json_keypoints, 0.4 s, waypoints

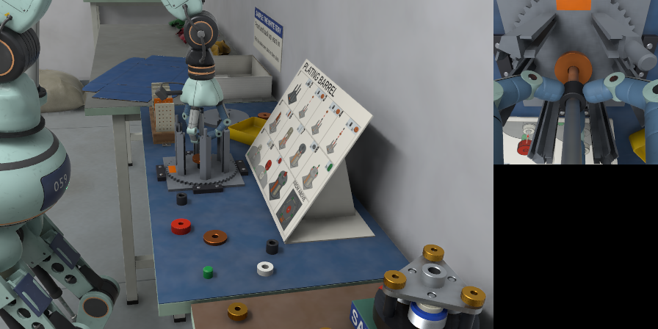R 383 59 84, 1 0 -100, 21 98 0, 19, tips 0 -20 133, 14 8 133, -14 8 133. Base. Camera 585 -1061 556, -8 90 -43, 99 10 3
{"arm": {"points": [382.8, 59.2, 204.2, 379.4, 40.5, 84.2, 387.5, 78.4, 84.3], "thumb": [0.0, -19.9, 132.6], "index": [14.1, 7.8, 132.6], "middle": [-14.1, 7.8, 132.5]}, "base": [0.0, 0.0, 0.000]}

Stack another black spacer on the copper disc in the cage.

{"arm": {"points": [382.8, 59.2, 224.7, 375.9, 24.2, 104.6, 391.0, 94.7, 104.9], "thumb": [0.0, -34.1, 133.9], "index": [30.0, 17.5, 133.9], "middle": [-30.2, 17.5, 133.9]}, "base": [-0.5, -0.7, 0.000]}
